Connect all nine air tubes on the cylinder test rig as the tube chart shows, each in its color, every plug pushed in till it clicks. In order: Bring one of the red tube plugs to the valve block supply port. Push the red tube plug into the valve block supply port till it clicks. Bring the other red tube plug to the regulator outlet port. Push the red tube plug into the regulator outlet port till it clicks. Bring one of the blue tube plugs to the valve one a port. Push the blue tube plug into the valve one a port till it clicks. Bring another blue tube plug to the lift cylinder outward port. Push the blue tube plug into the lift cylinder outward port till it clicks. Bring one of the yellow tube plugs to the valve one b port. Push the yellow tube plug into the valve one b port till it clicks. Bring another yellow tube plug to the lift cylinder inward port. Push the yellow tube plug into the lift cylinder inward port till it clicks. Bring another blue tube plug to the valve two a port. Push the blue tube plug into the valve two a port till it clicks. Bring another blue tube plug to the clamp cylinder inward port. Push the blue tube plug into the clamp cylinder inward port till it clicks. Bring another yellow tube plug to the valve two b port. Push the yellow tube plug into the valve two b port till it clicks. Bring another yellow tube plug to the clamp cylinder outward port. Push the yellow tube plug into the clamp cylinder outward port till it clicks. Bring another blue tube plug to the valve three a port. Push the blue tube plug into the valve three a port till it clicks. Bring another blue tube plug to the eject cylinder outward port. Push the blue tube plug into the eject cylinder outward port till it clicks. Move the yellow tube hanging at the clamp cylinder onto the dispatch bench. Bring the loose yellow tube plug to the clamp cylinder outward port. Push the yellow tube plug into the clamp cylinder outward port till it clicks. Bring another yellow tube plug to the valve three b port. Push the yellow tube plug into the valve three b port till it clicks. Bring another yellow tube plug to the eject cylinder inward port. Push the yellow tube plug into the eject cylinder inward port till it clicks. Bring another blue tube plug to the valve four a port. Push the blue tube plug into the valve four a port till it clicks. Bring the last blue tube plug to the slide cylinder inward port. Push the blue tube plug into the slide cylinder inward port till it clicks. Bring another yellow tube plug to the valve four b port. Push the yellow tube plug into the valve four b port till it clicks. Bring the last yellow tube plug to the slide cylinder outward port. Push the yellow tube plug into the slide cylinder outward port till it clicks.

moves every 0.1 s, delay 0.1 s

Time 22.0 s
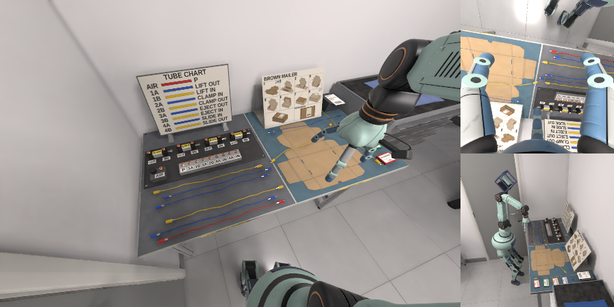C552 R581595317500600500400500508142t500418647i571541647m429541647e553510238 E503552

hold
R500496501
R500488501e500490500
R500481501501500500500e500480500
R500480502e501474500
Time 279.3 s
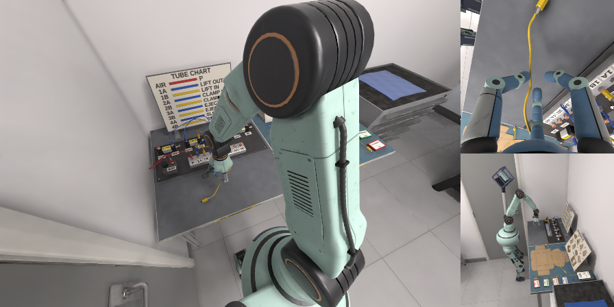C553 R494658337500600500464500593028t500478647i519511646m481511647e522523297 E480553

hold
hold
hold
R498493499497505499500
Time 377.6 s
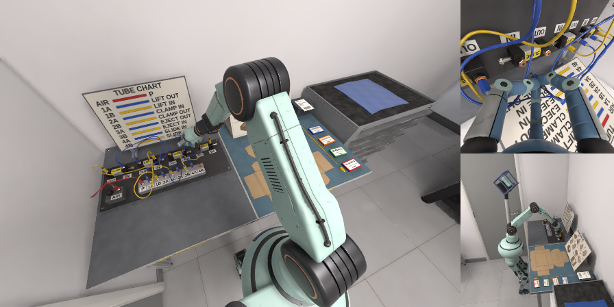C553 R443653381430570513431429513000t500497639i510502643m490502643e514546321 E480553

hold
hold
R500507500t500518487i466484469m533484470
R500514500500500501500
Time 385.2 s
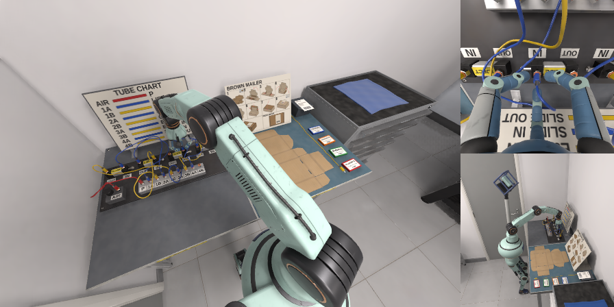C553 R440659382500600500402500518030t500477647i520511647m480511647e493566321 E480553

R500471499500501500500t500501500
R502459498500503499500t500502500
R507451495499506497500
R517450488498509496500
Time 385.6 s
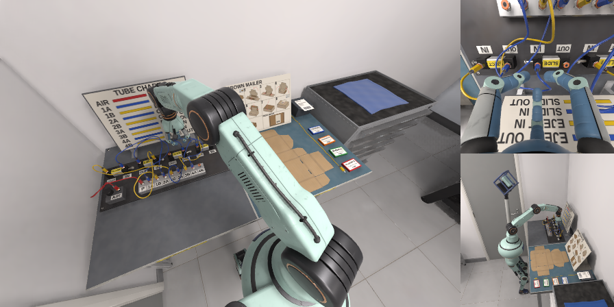C553 R441644381501600500402501521028t500478647i519511647m481511647e495560318 E480553

R527455482498511495500
R534468478499510495500
R534482477499508496500
R528490481498505497500
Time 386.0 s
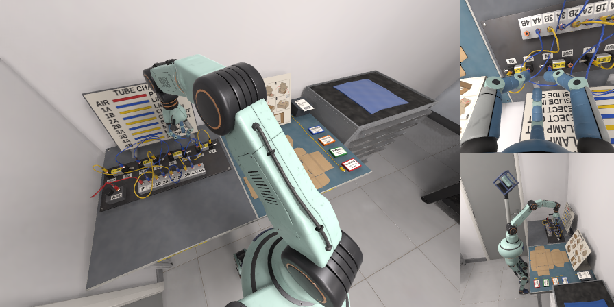C553 R453628373506600498407507535027t500479647i519511647m481511647e502545312 E480553

R519496487
R510499493499501499500
R504500498
hold
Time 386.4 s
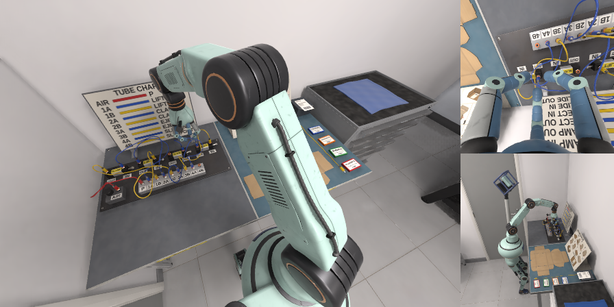C553 R460626368508600497408509538027t500479647i519511647m481511647e507536307 E480553

R501500500
hold
hold
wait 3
R500501500
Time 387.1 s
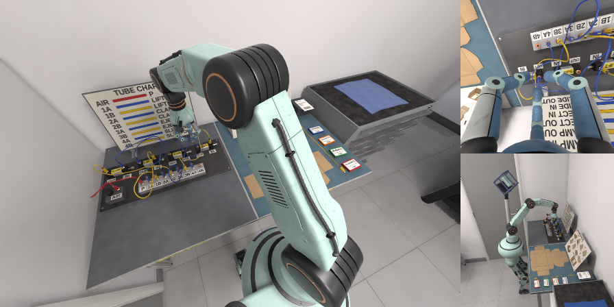C553 R460626368508600496408509538027t500479647i519511647m481511647e508536307 E480553

R499502500
hold
hold
hold
R514498498500501499500
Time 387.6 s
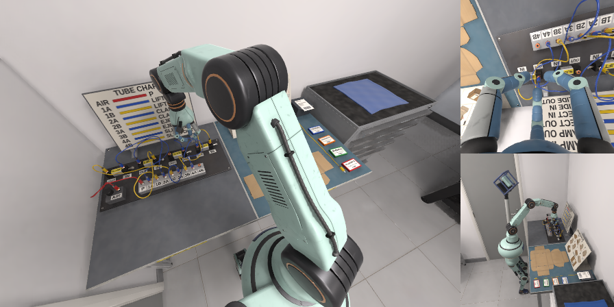C553 R460626368508600496408509538027t500479647i519511647m481511647e507537307 E480553

R530496497499503498500
R544494497499504498500
R554495498499505497500
R560497499498505496500
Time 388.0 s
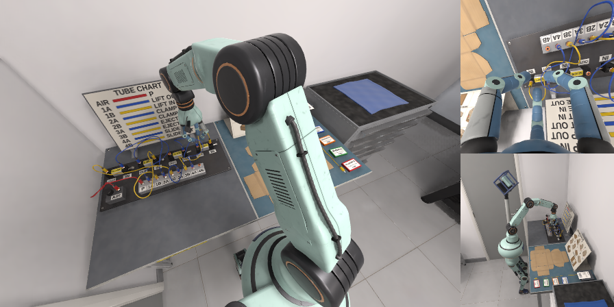C553 R471625366510599495410511541027t500479647i519511647m481511647e513532305 E480553

R563499499498505495500
R563500500498506495500
R565501501497506495500
R564502502497506495500
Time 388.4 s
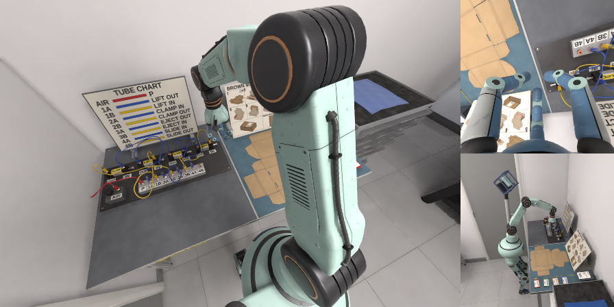C553 R498624365515599492414517548027t500479647i519511647m481511647e525525302 E480553

R564503502497506495500
R564505502497506495500
R564505502497506495500
R564507503497507495500
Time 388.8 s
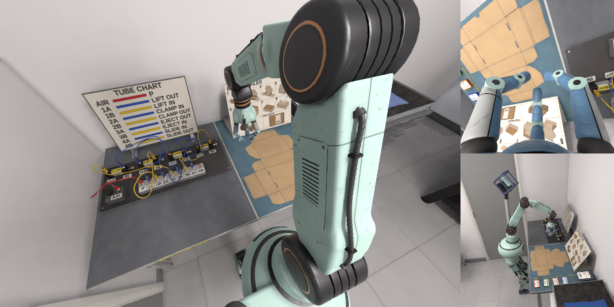C553 R526626365520597486420524555027t500479647i519511647m481511647e534523302 E480553

R564508504497507495500
R565509504497507495500
R564509503497506495500
R563510503497506495500
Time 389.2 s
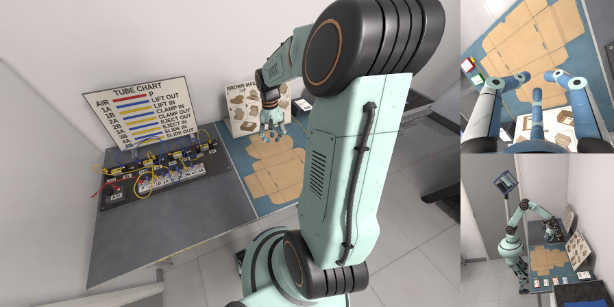C553 R554629365523595479428531561027t500479647i519511647m481511647e543524305 E480553

R563511504496507495500
R564513504496507495500
R563515504496507495500
R562516504496507495500
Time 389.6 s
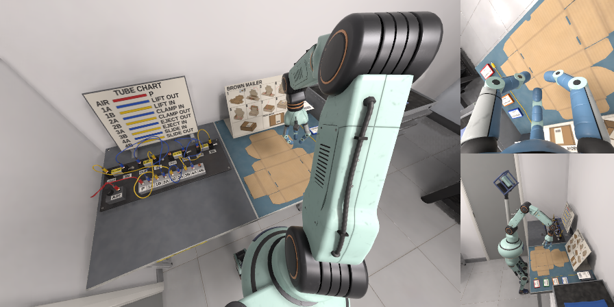C553 R581633366526592471436539566027t500479647i519511647m481511647e553529313 E480553

R564517505496507495500
R563518504496506495500
R562520504496506495500
R561522503496507495500
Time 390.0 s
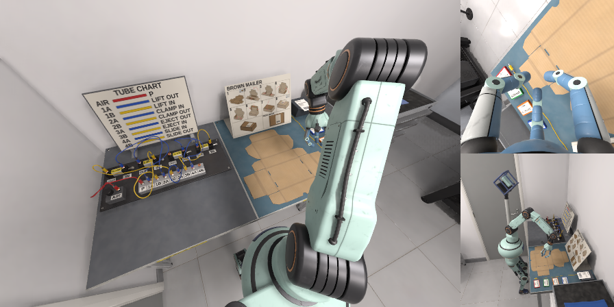C553 R608640366528588462446547570027t500479647i519511647m481511647e566539321 E480553

R560525503496507496500
R558528502496507496500
R557531501495507496500
R548532498495507496500
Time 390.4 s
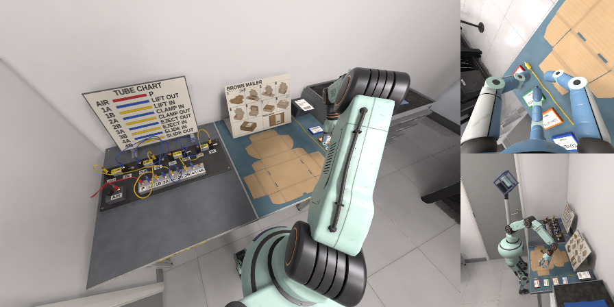C553 R634650367527584453456554571027t500479647i519511647m481511647e582556330 E480553

R539532496496506496500
R526527494497504497500
R514520494499502498500
R506511496
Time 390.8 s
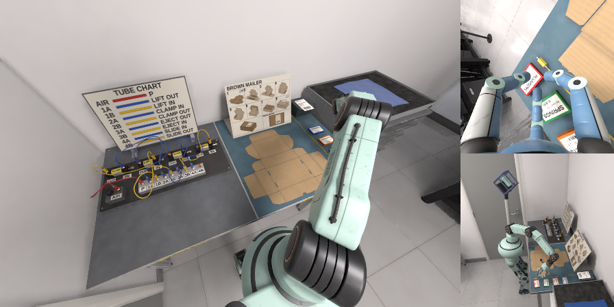C553 R651663364526579445465561571027t500479647i519511647m481511647e593576333 E480553

R502504498500500499500
hold
R500501500
hold
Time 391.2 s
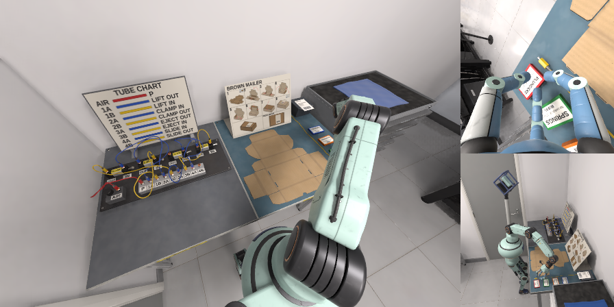C553 R653666363526579445466561571027t500479647i519511647m481511647e594578333 E480553

hold
hold
R499501495498501499500
R498502490497503499500
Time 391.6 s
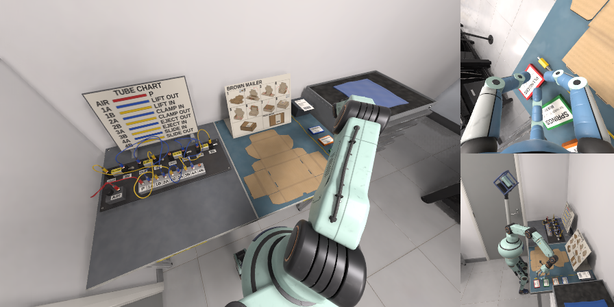C553 R653666363526579444466562571027t500479647i519511647m481511647e594577333 E480553

R497505487495505498500
R497507485494505497500
R498509488495504498500
R499508491497503499500
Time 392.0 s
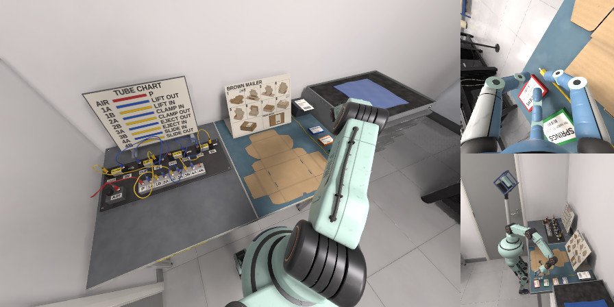C553 R651668357525574437473568568027t500479647i519511647m481511647e594579334 E480553

R499510495
R499512498
R499510500
R498508500
